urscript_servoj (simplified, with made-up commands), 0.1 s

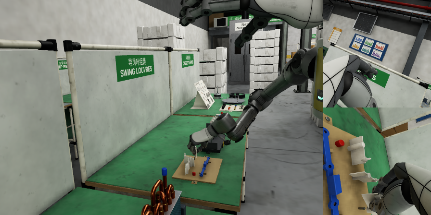R joints 11 59 -51 118 -10 -71 48, 529 -402 69, 16 -55 -82, 98 20 5, 0, tips 17 41 134, 25 57 135, 6 55 135, -11 43 65. L joints 23 54 34 118 -107 65 -121, 556 346 607, 57 -75 -33, -81 -43 -40, 104, tips 9 10 133, 25 -112 135, 6 -113 135, -11 -113 131. Torso joints 816. Base. Camera 635 777 557, 5 -98 -21, -100 -4 -5
right: servoj([0.1883, 1.0375, -0.8942, 2.0518, -0.1707, -1.2457, 0.8328])
right: rq_move(255)
right: set_thumb([0.017, 0.041, 0.134])
right: set_index([0.025, 0.057, 0.135])
right: set_middle([0.006, 0.055, 0.135])
right: set_ring([-0.011, 0.043, 0.065])
left: servoj([0.4055, 0.9368, 0.5923, 2.0608, -1.8751, 1.1390, -2.1116])
left: rq_move(0)
left: set_thumb([0.009, 0.010, 0.133])
left: set_index([0.025, -0.112, 0.135])
left: set_middle([0.006, -0.113, 0.135])
left: set_ring([-0.011, -0.113, 0.131])
set_torso([0.816])
set_base([0.000, 0.000, 0.0000])

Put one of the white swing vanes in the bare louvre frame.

right: servoj([0.2052, 1.0723, -0.8746, 2.1201, -0.1209, -1.2940, 0.8128])
right: set_thumb([0.018, 0.051, 0.130])
right: set_index([0.024, 0.053, 0.134])
right: set_middle([0.006, 0.051, 0.133])
right: set_ring([-0.011, 0.044, 0.062])
